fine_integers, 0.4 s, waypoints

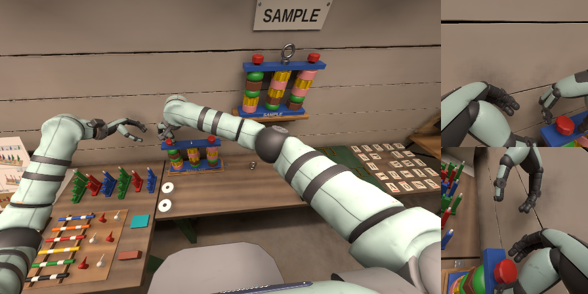R 536 159 205, 0 0 -100, 71 70 0, 43, tips 12 12 104, 20 67 105, 6 67 105. L 536 252 247, 0 -70 -72, -100 0 0, 45, tips 13 -10 105, 18 -68 105, 4 -68 105. Base. Head -6 46. Camera 91 -5 633, 67 -7 -74, -10 -99 1
53604,15862,20518,12144,28942,-51,4289,1218,1153,10442,2009,6710,10537,559,6694,10494,53640,25233,24688,17649,-17711,7168,4543,1293,-1007,10470,1756,-6797,10533,352,-6824,10548,0,0,0,-1009,7980

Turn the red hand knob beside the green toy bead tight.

53538,15830,19805,12166,28927,-28,3981,1228,1454,10444,2006,6404,10537,561,6446,10492,53638,25227,24690,17649,-17712,7166,4530,1301,-968,10469,1749,-6734,10533,347,-6837,10548,6,-8,-2,-1005,7977
